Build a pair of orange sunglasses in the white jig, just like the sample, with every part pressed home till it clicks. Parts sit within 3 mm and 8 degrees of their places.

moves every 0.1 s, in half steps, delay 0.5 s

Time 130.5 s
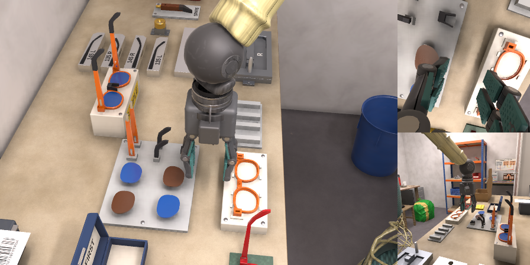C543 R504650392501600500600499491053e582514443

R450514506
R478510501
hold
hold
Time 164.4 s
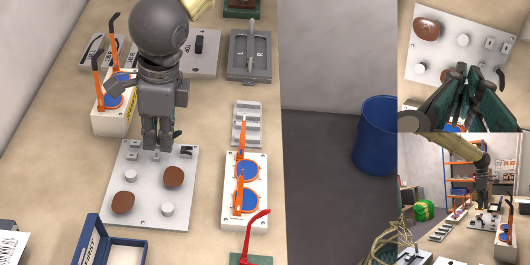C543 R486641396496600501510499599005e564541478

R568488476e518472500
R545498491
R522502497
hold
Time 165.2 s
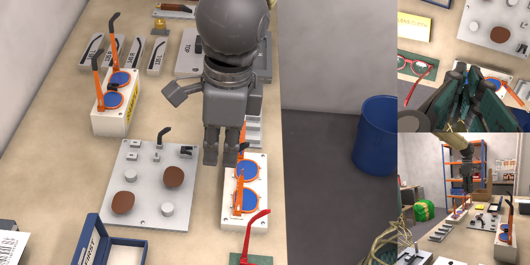C543 R511626374499600501510499599005e571527469

R514512499
R504514499
R500518500
R500516500
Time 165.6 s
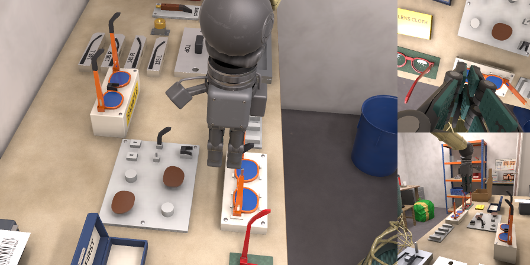C543 R512626373500600501511499599005e571527469

hold
R500506500
hold
hold
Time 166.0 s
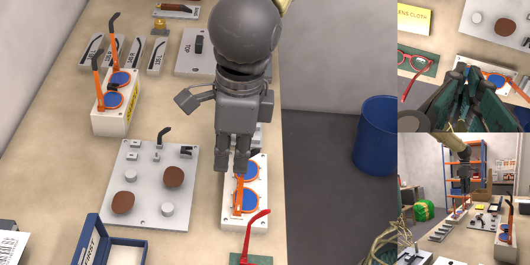C543 R514629373500600501510499599005e572527469

R500508500e495508505
R500516500
R500520500
R500522500
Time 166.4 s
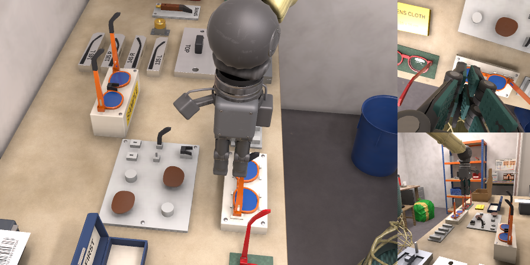C543 R514630373500600501511499599005e571527469

hold
hold
hold
R500508500
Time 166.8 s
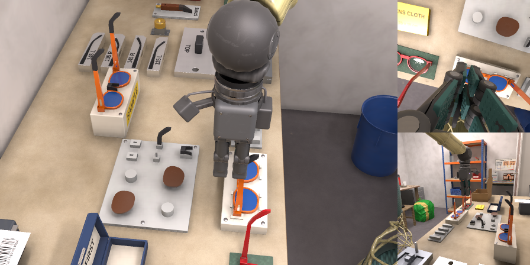C543 R514632373500600500510500599005e570528469

R500502500500500500510
hold
hold
R502498500
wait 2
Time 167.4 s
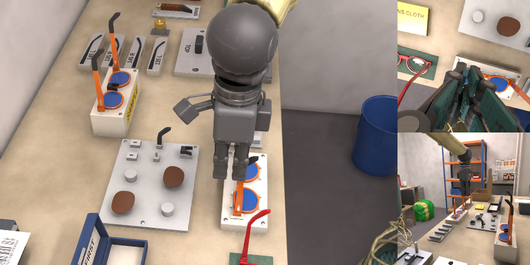C543 R514633373500600500510500599005e570529469

hold
R478498503
R457494508500500502503e489518498
R438498523500500502503e485526508
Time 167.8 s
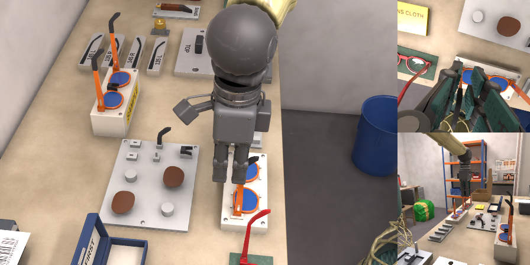C543 R514633373500600500510500599016e570529469

R431502545e486526520
R438508568e492520537
R454516583501500504500e498516552
R462520591
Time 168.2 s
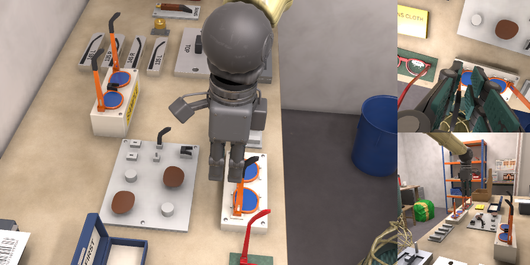C543 R511632374500600500511500599016e570529469

R464518591499498504500
R462518589
R461520587501500504500e504518552
R456524582e498526544
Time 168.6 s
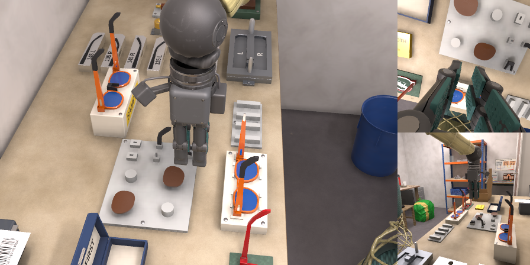C543 R498634385499600501511500599019e567535473

R455528568e493530530
R460526540e489528513
R469522518
R482510504
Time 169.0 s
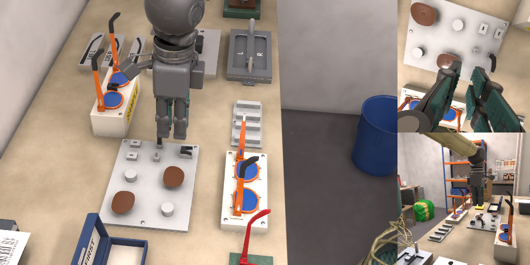C543 R489638405497600500510500600019e568537485

R496504499
R500500498500500502500
hold
R502502500
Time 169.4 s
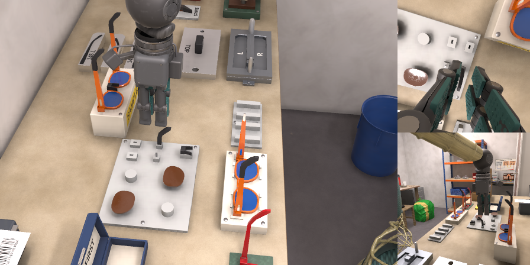C543 R480643417496600500510500600019e567544493

R501516498
R499532496502500501496
R497550497e486522493
R496556499e485530497
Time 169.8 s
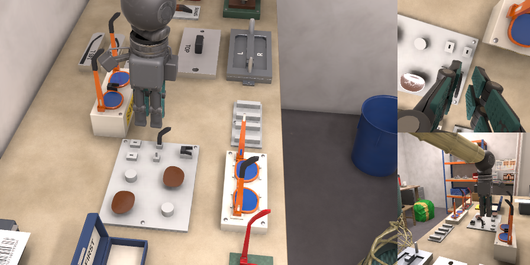C543 R479644417496600501510500600019e566545492

R497546503
R498528500
R500510498
R502504500
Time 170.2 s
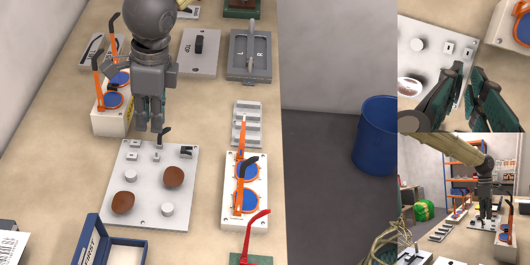C543 R479649417495600502510499600015e565546491

hold
hold
hold
hold
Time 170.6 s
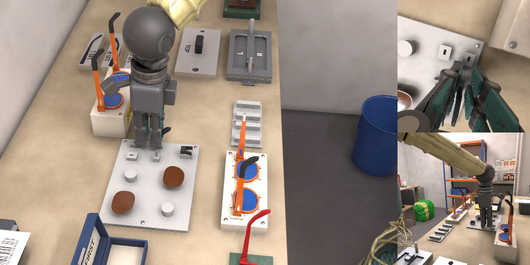C543 R478658417495600502510499600015e562551490

R500498500500500500485
hold
hold
R500500500
hold
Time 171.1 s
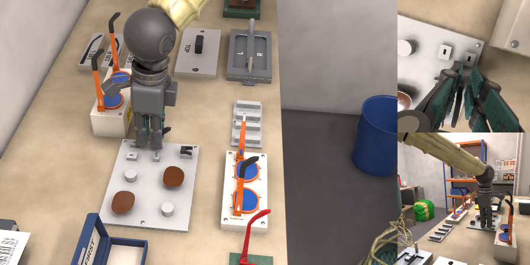C543 R478658417495600502510499600015e562551490

hold
hold
hold
R502480500
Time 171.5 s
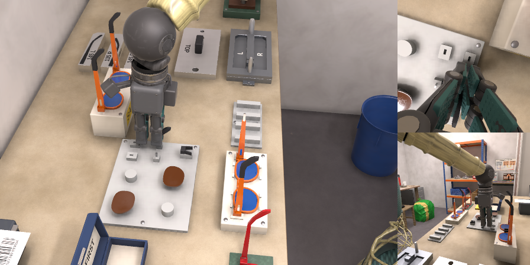C543 R478658417495600502510499600006e562551490

R506458499
R523436493e519466512
R543428484500500498500
R558426478499500496500
R567424472499500494500
R574426472499500494500e536450512
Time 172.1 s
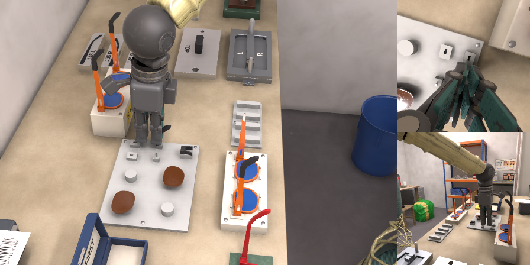C543 R478655417495600502510499600005e563550490

R578430473499500494500e536454514
R585446476499500494500e538454514
R590464479e536458514
R575484486e528472514
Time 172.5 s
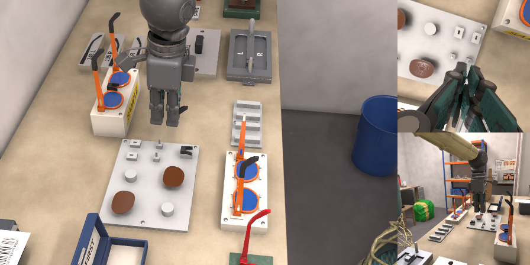C543 R488640413496600501510499600005e569540492

R552498494
R526504498
hold
hold
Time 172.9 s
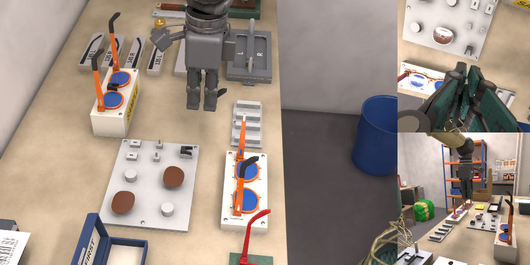C543 R506627408499600500510500600005e577529495

hold
R508506498
R516510496
R512512497
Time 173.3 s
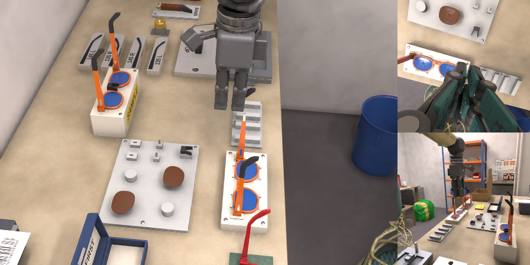C543 R515626407499600500510500600005e582524497

R504514499
R500516500
R500514500
R502508500
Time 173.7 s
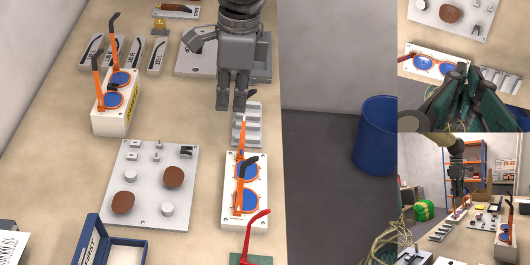C543 R516627406500600500510500600005e582524497

hold
R500504498
hold
hold
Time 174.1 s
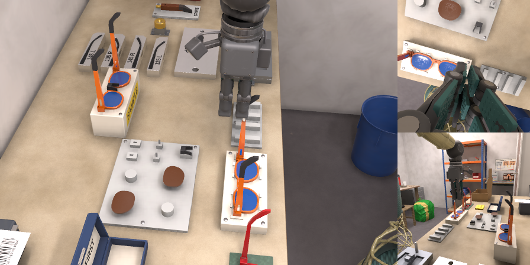C543 R517629406500600500510500599005e581524496

R500508500e495508503
R500516500
R500520500
R500522500
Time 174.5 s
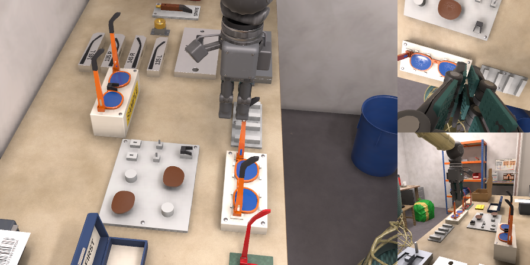C543 R517630406500600500510500600005e581524496

hold
hold
R500508500
R500502498500500500510
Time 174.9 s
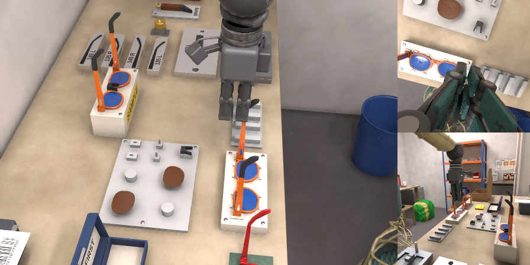C543 R517632406500600500510500600005e580525497

R500500498
hold
hold
hold
hold
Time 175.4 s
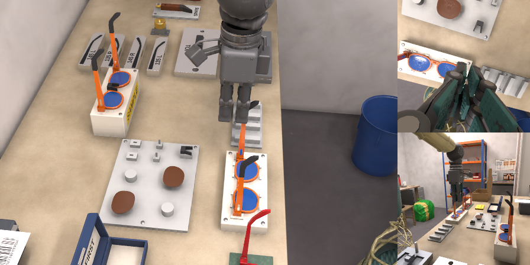C543 R517632406500600500510500600005e580526496

R482496502
R462494505500500502503e487514497
R438500507501500504500e482520492
R423508512500500510506e480520486
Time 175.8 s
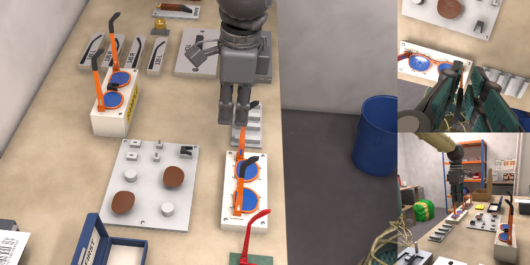C543 R517632406500600500510500600016e580526496

R419518515503500520500e487512487
R427530519503500528500e490504486
R439548519503500528500e490504484
R456556514504500524500e490506482
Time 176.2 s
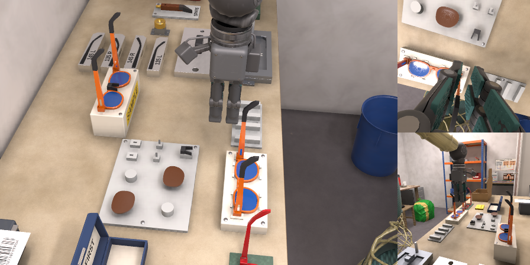C543 R512632407499600500510500600019e579527496

R477550507501500514500
R494534501499500506500
R500518502
R502506500
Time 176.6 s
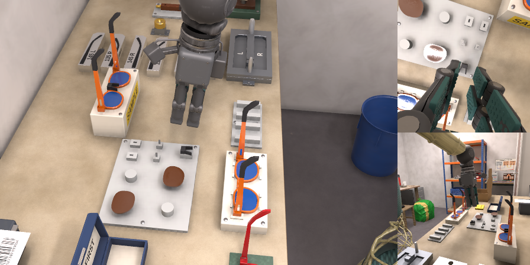C543 R495637410485599502510500600022e575530493

hold
hold
R503524497
R503548497
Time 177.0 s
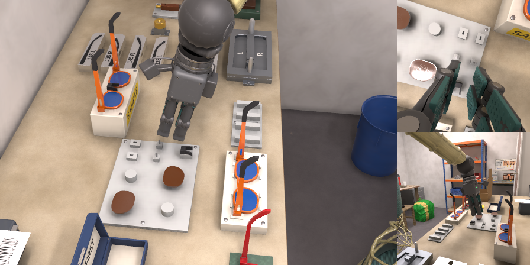C543 R491646412476597502510500600022e573532490

R501550498e483522490
R496538501e485520495
R498520500e491512498
Re498504499
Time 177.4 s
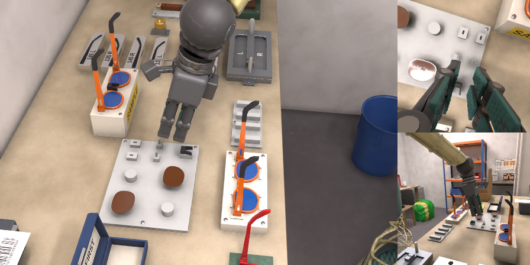C543 R491647412476597502510500600022e573532490

hold
R500498500
R500500500500500500478
hold
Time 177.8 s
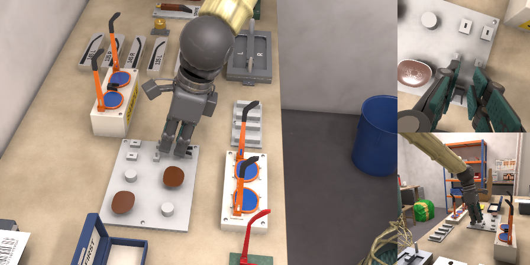C543 R491657412476597502510500600022e570536488

hold
hold
hold
hold
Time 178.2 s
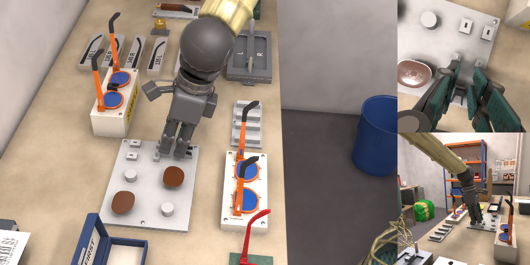C543 R491657411476597502510500600022e570536488

R497482495
R492466483
R486460456e495494472
R486464431e487498452
R504474421e491492445
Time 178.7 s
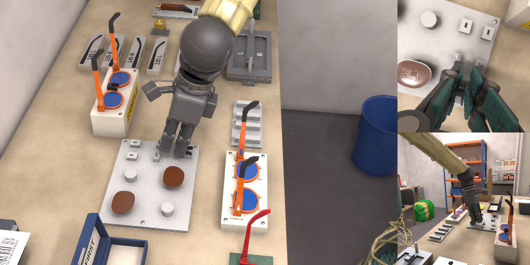C543 R491657411476597502510500600013e570536488

R529482430e501482452
R561496453e512472472
R584508474e520466487
R591516487500502500500e523466494
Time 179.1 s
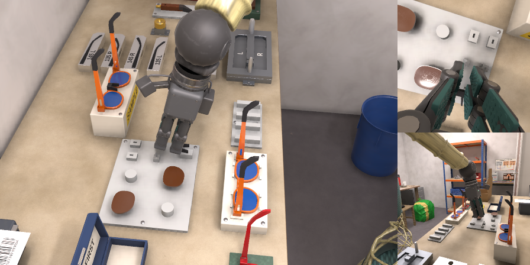C543 R488650405476597502510500600013e570535485

R586516490e521470493
R564512493
R540508497
R520504499
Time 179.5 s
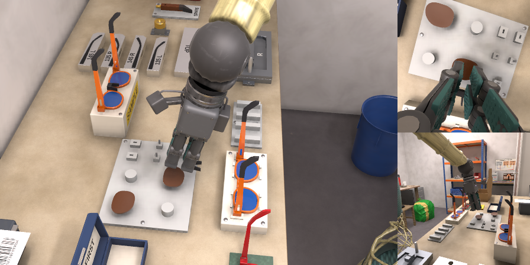C543 R497648392476597503510500600013e570531475

R506502499
hold
hold
R508508500
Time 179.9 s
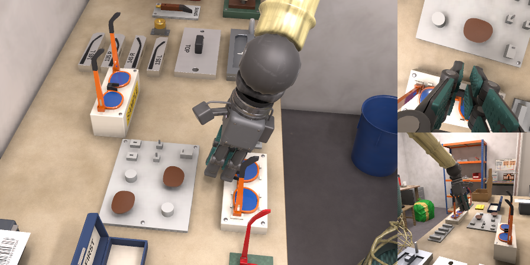C543 R513651390475597503511500599013e574524473

R514516499
R512518497
R504516499
R500516502e492512502
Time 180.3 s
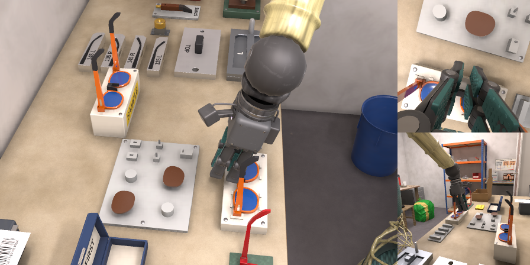C543 R515651390476597503511500599013e575523473

R500520502
R500516500
hold
hold
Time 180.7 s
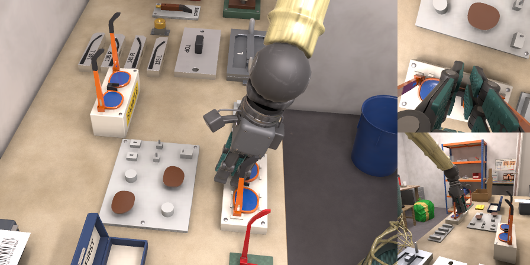C543 R517654389476597503511500599013e575523471

R500508500
R500500500500500500510
R500500500500500500508
hold
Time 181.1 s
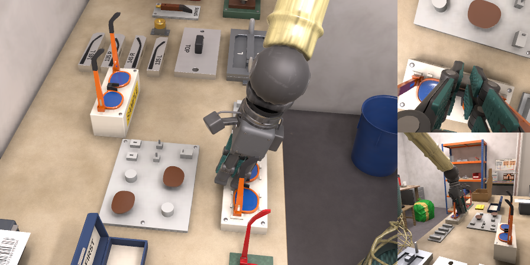C543 R517655390476597503511500599013e574524472

hold
hold
hold
R494474501
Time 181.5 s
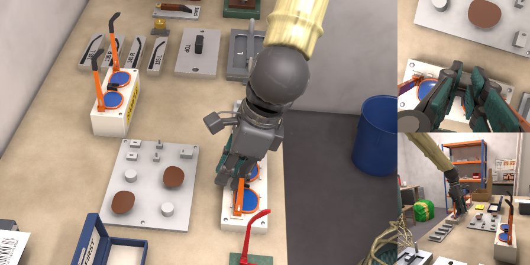C543 R517655390476597503511500599023e574524472

R486448501500500500512e515486519
R470424503e515486527
R456412504500500500529e513490530
R450404504501500494500e507498531
R451402503499498486533e499510529
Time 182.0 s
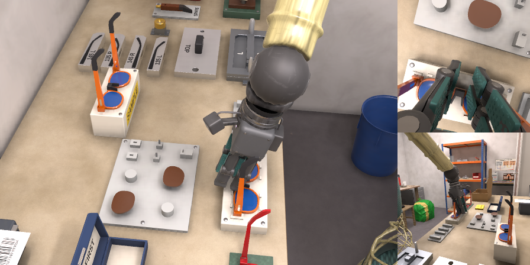C543 R517655390476597503511500599021e574524472

R456402504496498476500e490520525
R462408503497500472527e482526512
R471430501498500476500
R482452500498500482500
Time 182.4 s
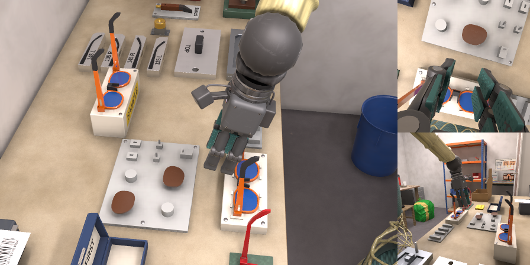C543 R511640390476597503511500599045e577521477

R492478500
R498494500499500496500
hold
hold
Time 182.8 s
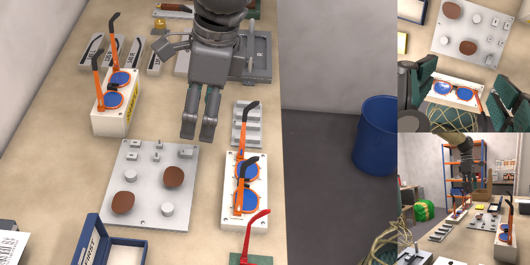C543 R501619391491600501510500599089e576525482

hold
hold
hold
hold
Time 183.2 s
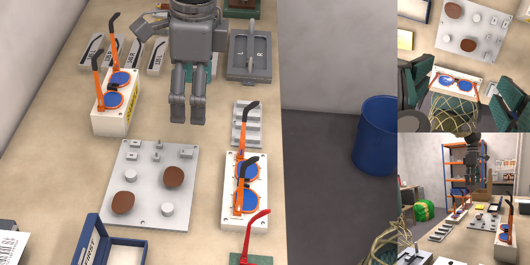C543 R499613392500600500510500600090e574527481

hold
hold
hold
hold
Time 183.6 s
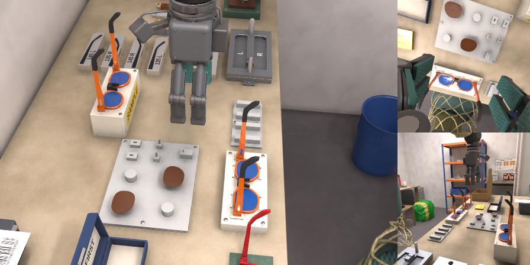C543 R499613391500600500510500600090e574527481

hold
hold
hold
hold
